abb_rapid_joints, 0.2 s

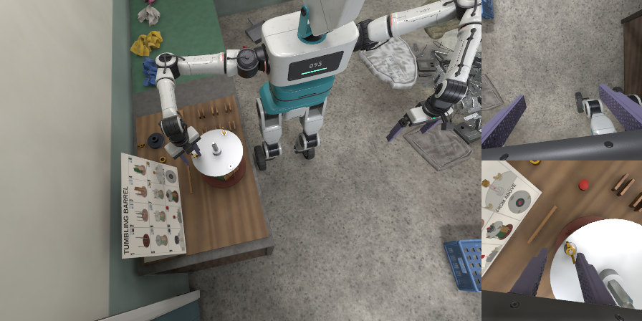R joints 70 104 -64 106 -84 96 -26, 298 -551 213, 0 -1 -100, -50 87 0, 50. L joints -34 131 32 107 120 -72 36, 428 311 241, 0 0 -100, 0 -100 0, 128. Torso joints 390. Base. Camera 785 -353 1163, -41 0 -91, 21 97 -10
T_ROB_R: MoveAbsJ [70.4,103.8,-64.1,105.8,-84.0,95.5,-26.5], vmax, fine, tool0;
T_ROB_R: g_MoveTo 49.8;
T_ROB_L: MoveAbsJ [-34.4,131.4,32.3,107.4,120.0,-72.3,36.1], vmax, fine, tool0;
T_ROB_L: g_MoveTo 128.0;
Set_torso [390.3];
Set_base [0.0,0.0,0.0];

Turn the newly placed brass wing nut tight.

T_ROB_R: MoveAbsJ [69.9,100.7,-63.0,102.1,-85.1,96.4,-27.1], vmax, fine, tool0;
